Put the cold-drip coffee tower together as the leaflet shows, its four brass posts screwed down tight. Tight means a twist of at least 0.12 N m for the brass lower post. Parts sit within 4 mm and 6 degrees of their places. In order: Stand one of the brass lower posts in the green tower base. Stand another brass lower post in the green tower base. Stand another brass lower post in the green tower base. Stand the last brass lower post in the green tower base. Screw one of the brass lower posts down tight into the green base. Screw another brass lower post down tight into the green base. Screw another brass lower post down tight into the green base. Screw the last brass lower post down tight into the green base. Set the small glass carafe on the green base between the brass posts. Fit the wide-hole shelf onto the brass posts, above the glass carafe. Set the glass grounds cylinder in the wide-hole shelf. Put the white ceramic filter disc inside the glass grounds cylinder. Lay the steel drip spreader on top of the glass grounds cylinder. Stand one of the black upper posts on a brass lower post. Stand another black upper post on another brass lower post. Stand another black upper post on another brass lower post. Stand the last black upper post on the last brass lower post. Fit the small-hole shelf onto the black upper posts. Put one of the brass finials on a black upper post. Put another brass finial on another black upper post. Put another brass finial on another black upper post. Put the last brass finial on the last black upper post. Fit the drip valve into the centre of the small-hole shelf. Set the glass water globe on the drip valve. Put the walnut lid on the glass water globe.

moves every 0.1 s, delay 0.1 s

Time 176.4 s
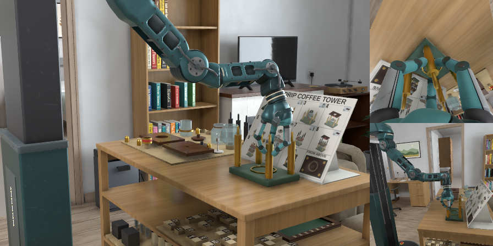C511 R564587596488598517444479580019t500481651i515509651m485509651e503518571

R497499499500561500500
R497499500500561500500
R497499500500561501500
R498499500500562501500
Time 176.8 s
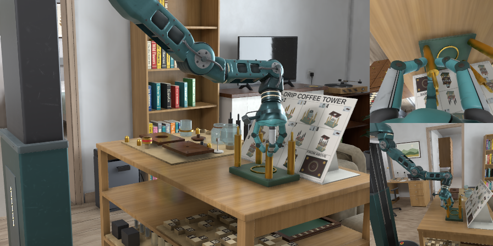C511 R564587596507598520527479594019t500481651i515508651m485509651e508513572

R498499501500562501500
R498499501500561501500
R498499501501561500500i489493494m512491493
R498499501501561500500i489492494m512491493
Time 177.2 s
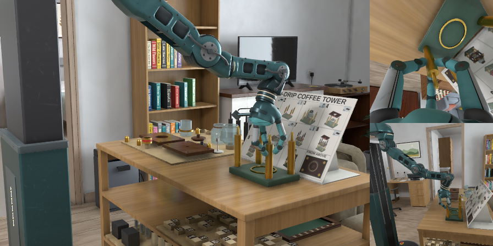C511 R564587596519598508589479540019t500481651i515509651m485509651e511510571

R499499501501562500500i489492494m512491493
R499499501501562500500i488492494m512491493
R499499501500562500500i488492493m512491493
R500499501500561500500i488492493m512491493
